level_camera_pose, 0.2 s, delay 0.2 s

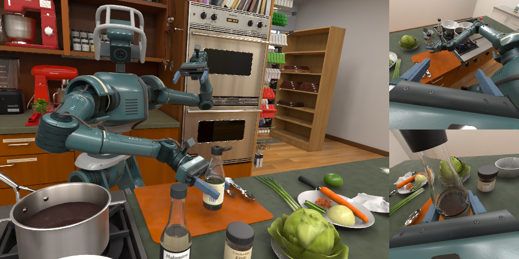R 93 323 636, 81 33 -49, -52 2 -85, 58. L -22 48 1053, -21 48 -85, -95 9 29, 110. Camera 1337, 2 24 97, 100 -6 0
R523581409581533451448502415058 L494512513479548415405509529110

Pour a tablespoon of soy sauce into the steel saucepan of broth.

R520571408582533453446517417048
